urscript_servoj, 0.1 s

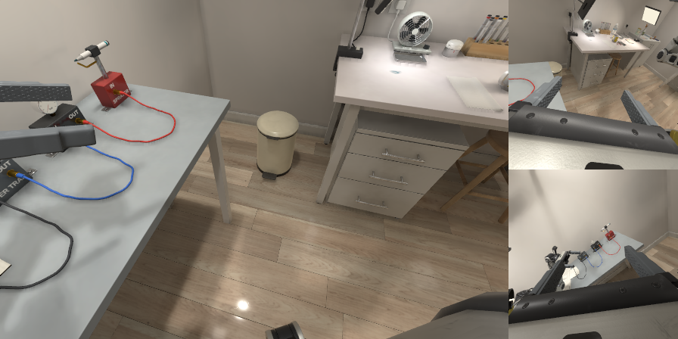R joints 45 60 34 129 -69 90 34, 304 -265 475, 70 69 -21, 61 -72 -32, 110. L joints 27 31 5 130 -92 84 -13, 398 126 284, 37 -86 -34, -91 -41 4, 110. Torso joints 354. Base. Head -16 49. Camera 116 -21 445, 64 -18 -75, -27 -96 0
servoj([0.7788, 1.0503, 0.5966, 2.2524, -1.2119, 1.5623, 0.5913]) # right
rq_move(0) # right
servoj([0.4758, 0.5443, 0.0802, 2.2669, -1.5980, 1.4719, -0.2328]) # left
rq_move(0) # left
set_torso([0.354])
set_base([0.000, 0.000, 0.0000])
set_head([-0.2712, 0.8492])

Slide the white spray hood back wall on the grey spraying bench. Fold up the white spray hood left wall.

servoj([0.7791, 1.0501, 0.5996, 2.2532, -1.2102, 1.5636, 0.5925]) # right
servoj([0.4751, 0.5444, 0.0815, 2.2696, -1.5975, 1.4718, -0.2314]) # left
set_base([0.054, 0.000, -0.0009])
